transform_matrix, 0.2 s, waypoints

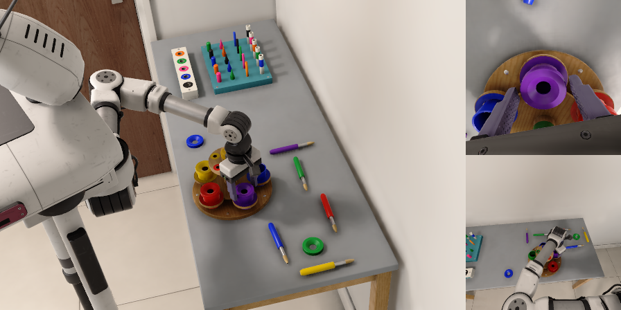R 611 43 75, 0 -1 -100, -99 -14 0, 66. Base. Camera -9 -1046 1334, 36 65 -67, 83 -55 -10
matrix: 0.138 -0.990 0.003 0.611 -0.990 -0.138 -0.009 0.043 0.009 -0.002 -1.000 0.075; gripper: 0.066
base: 0.000 0.000 0.000

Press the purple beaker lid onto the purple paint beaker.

matrix: 0.139 -0.990 0.006 0.611 -0.990 -0.139 -0.007 0.043 0.008 -0.004 -1.000 0.076
